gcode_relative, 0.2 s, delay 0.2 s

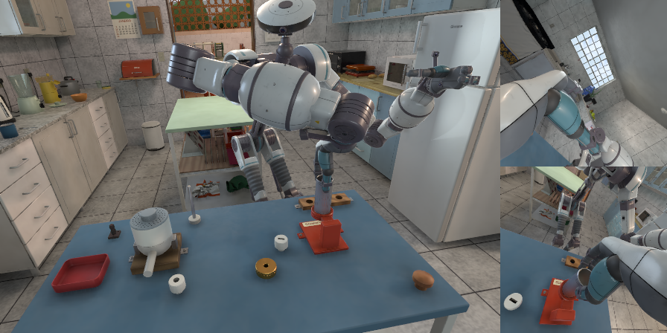R 684 -250 996, -2 -1 -100, -82 58 1, 39, tips 20 28 153, 35 87 154, 10 89 154. L 738 104 1263, 1 -99 17, -100 -2 -8, 119, tips 21 14 152, 30 -130 154, 6 -130 154. Camera 1193 -756 1388, -80 42 -44, 49 87 -5

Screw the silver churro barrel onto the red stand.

T1 G91 G1 X-0.9 Y0.7 Z-1.0 A-0.5 B0.0 C-22.5 S23.8
T2 G91 G1 X0.0 Y0.1 Z0.0
